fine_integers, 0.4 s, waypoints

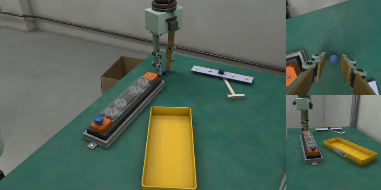R 636 -491 37, 0 0 -100, 91 -42 0, 42. Camera -242 -914 578, 70 42 -57, 49 -87 -4
63633,-49072,3680,-26417,-16916,-12,4186

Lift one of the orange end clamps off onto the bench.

62234,-49043,9183,-28583,-13011,-26,5908
